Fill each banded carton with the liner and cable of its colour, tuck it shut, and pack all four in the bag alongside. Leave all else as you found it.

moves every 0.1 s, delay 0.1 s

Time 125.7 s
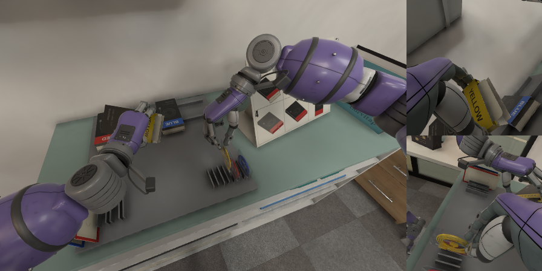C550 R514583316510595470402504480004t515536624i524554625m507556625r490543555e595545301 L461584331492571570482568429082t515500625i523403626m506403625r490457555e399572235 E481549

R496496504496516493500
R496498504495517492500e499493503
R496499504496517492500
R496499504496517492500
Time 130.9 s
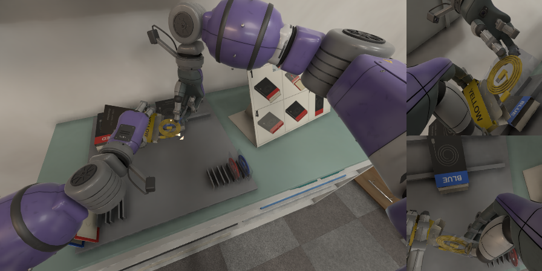C550 R485577332468569435532573561004t515537624i525554625m507556625r490543555e561532317 L461584331492571570482568429082t515500625i523403626m506403625r490457555e399572235 E481549

R499504497502506507500
R497505498502504506500
R493503500501502505500
R491502501500500503500
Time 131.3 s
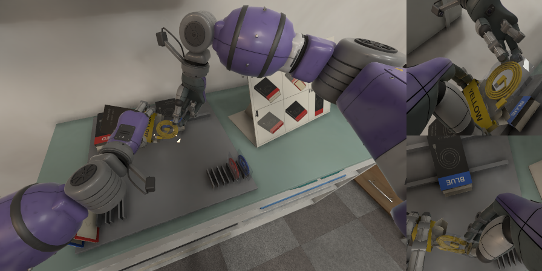C550 R484579332457567440528574561004t515537624i525554625m507556625r490543555e567535316 L461584331492571570482568429082t515500625i523403626m506403625r490457555e399572235 E481549

R487502502500499502500
R484501503
R486501503500499500500
R490501502
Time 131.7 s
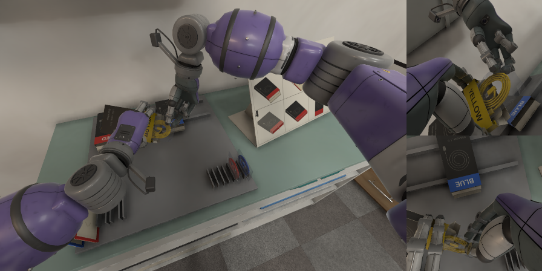C550 R478580332456566439526574562004t515537624i525554625m507556625r490543555e563536316 L461584331492571570482568429082t515500625i523403626m506403625r490457555e399572235 E481549

R495501501
Lt501483501
hold
hold
Rt502509497i498495498m499496498
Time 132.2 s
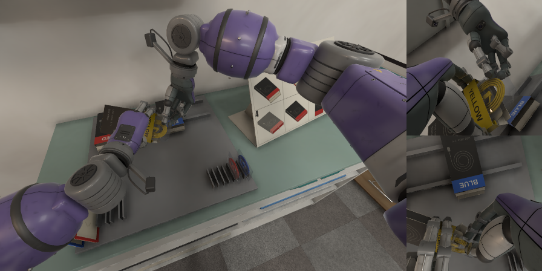C550 R476580333457566439526574562004t515537624i525554625m507556625r490543555e560536317 L461584331492571570482568429082t515500625i523403626m506403625r490457555e399572235 E481549

Rt499500500i500499500m500499500
Rt500499500i500501500m500501500
Rt500499500i500502500m500502500
Rt500499500i500502500m500503500
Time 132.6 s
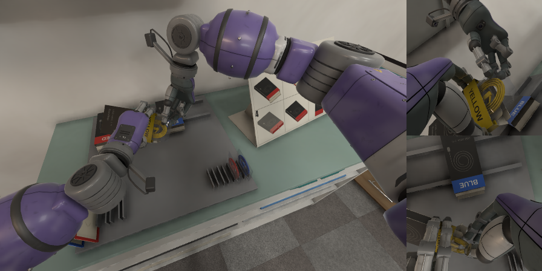C550 R476580333457566439526574562007t515535624i525555626m507557625r490543555e560536317 L461584331492571570482568429082t515500625i523403626m506403625r490457555e399572235 E481549

Rt500498500i500503500m500503500
Rt500493500i500509500m500507500r500498504
Rt500494500r500499505
Rt500497500r500499506
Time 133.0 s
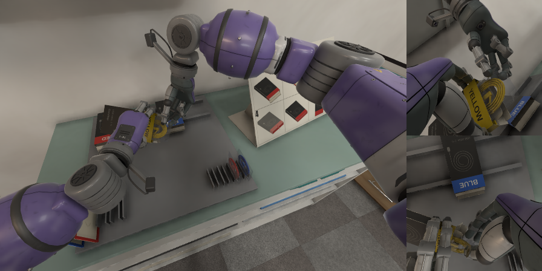C550 R476580333457566439526574562014t515532624i524560626m507561625r490542556e560536317 L461584331492571570482568429082t515500625i523403626m506403625r490457555e399572235 E481549

Ri499501500r500499506
R502500500i499500500r500499505e503496500
R507500498r500499503
R513499496
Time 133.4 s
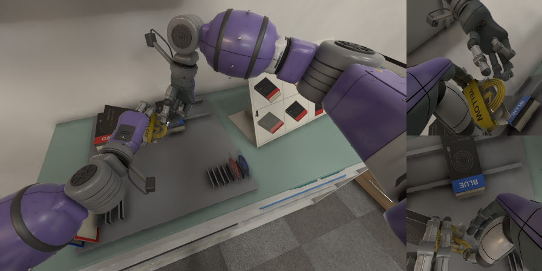C550 R476580333456566439526574562022t515528624i524565626m507565625r490541564e560536317 L461584330492571570482568429082t515500625i523403626m506403625r490457555e399572235 E481549

R519500495r500500501
R520500495
R517500496
R510499499500501501500t500497500i500503500m500503500 L500499501500499500500
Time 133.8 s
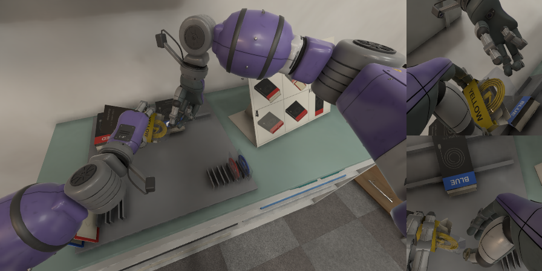C550 R483580331456566439526574562022t515528624i523565626m507565625r490540566e567535315 L461584331492571570482568429082t515500625i523403626m506403625r490457555e399572235 E481549

R503499503500503504500 L499498502500498500500
R499497509501506508500 L498495504499496500500
R498495513502509512500 L498492507499494501500
R498495515502511514500 L498488509499492501500
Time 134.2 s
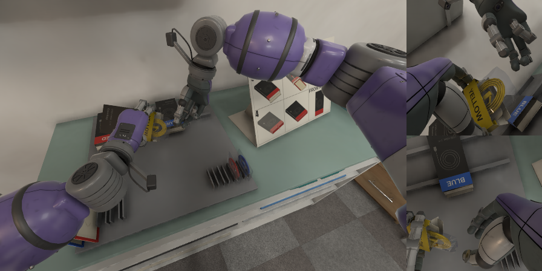C550 R485578333447563443524576561028t515526624i524568626m507568625r490540566e574537313 L460583332489572569485567427082t515500625i523403626m506403625r490457555e401572238 E481549

R498495516502511515500 L497487510499490500500
R498495516503512515500 L497485511498489500500
R498494516503512515500 L497485512498489501500
R498495515503512515500 L497485512499489501500
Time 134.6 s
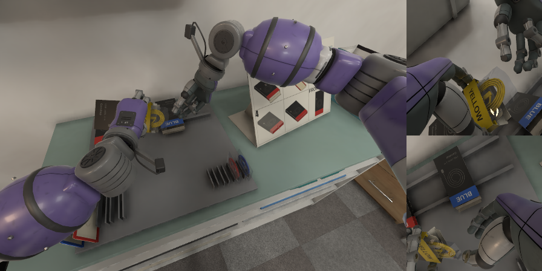C550 R483576339429553454518578561028t515526624i523568626m507568625r490540566e580540311 L459578335481573565494566425082t515500625i523403626m506403625r490457555e404573244 E481549

R497496515503512515500 L496486512499489500500e514495522
R496495515502511515500 L496485512498489501500
R497495515502511515500 L496486511498489501500
R497496515503512515500 L497487511499490500500
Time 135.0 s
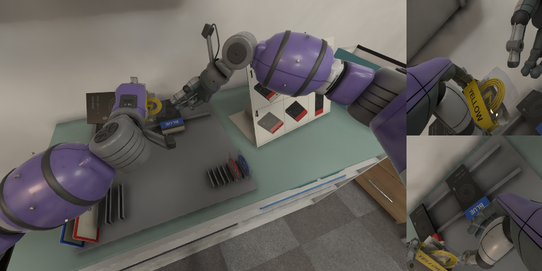C550 R481574347412537469511578561028t515526624i523568626m507568625r490540566e585544307 L457572341470574560506564423082t515500625i523403626m506403625r490457555e411571253 E481549

R496496515503512515500e509507493 L497487510499491500500
R492496512502510513500 L498490508499493501500
R488498507501507509500 L499493506499495501500
R482499501501504505500 L499496503
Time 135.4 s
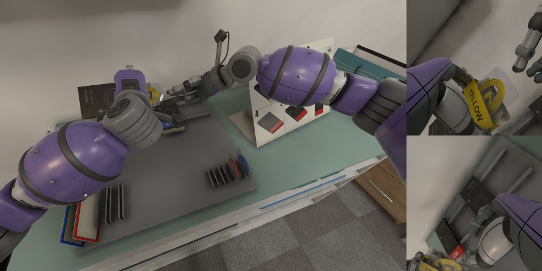C550 R479571353403518485505578563028t515526624i523568626m507568625r490540566e588547305 L455567344462575554515562423082t515500625i523403626m506403625r490457555e416570260 E481549

R478500497
R477501495
R478500496
R481500496
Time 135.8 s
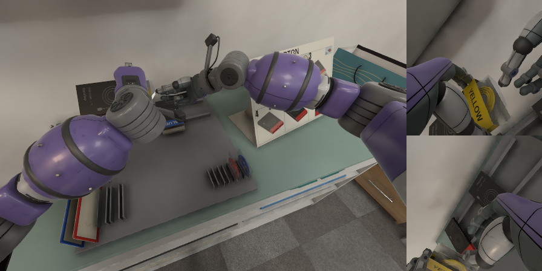C550 R471571353402514488503577563028t515526624i523568626m507568625r490540566e583550307 L455566345461576553517562423082t515500625i523403626m506403625r490457555e418569262 E481549

R485499496
R489499496
R492499497
R499499499
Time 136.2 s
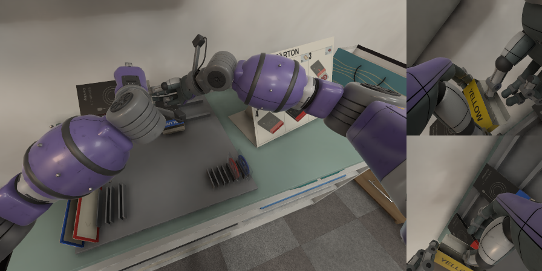C550 R464571351402514488504577563028t515526624i523568626m507568625r490540566e577551309 L455566345461575553517562423082t515500625i523403626m506403625r490457555e418569262 E481549

R506500502
R510500503
R510501503e508496498
R507501502e506496499
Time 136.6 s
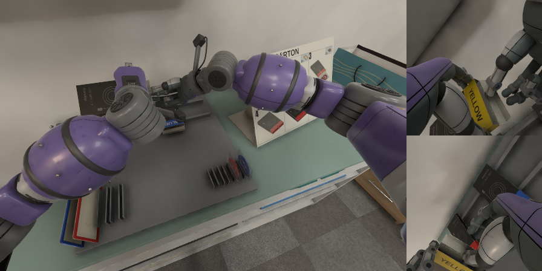C550 R465570352402514488504577563028t515525624i523568626m507568625r490540566e579551308 L455566345461575553517562423082t515500625i523403626m506403625r490457555e418569262 E481549

R503500501
hold
hold
hold
R498497497500502498500 Lt500474501i500510502m500514500
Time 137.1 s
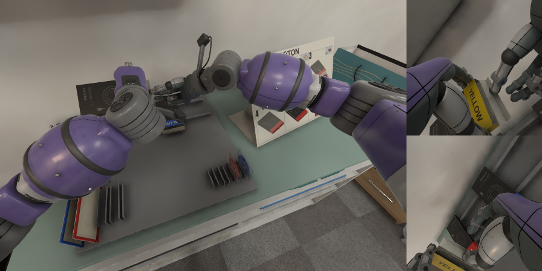C550 R467570352402514488504577563028t515525624i523568626m507568625r490540566e580550308 L455566345461576553517562423082t515500625i523403626m506403625r490457555e418569262 E481549

R496494494501504495500 Lt500472500i500511502
R492492491501506492500 L500500500t501470499i499513502m500517499
R488492490501506492500 Li499514501
R485493491501504495500
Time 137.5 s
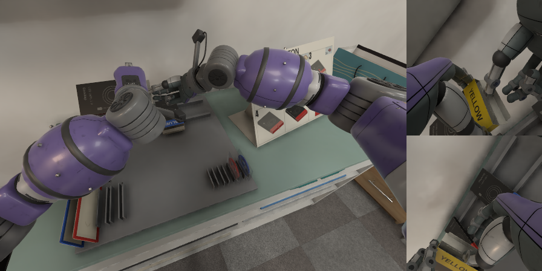C550 R465569350402521494512576563028t515525624i524568626m507568625r490540566e578548309 L455566345461575553517562423081t515499625i523402626m507403625r490457555e418569262 E481549

R486495493
R492495495
R498494496
R504495497
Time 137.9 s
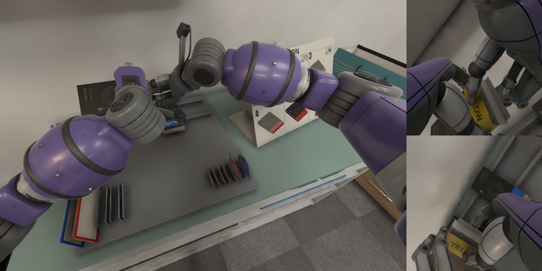C550 R460566347403525497517575564028t515525624i524568626m507568625r490540566e573547311 L455566345461576553517562423080t515499625i523403626m507404625r490457555e418569262 E481549

R506497498
R507497499
R506497499
R505498500
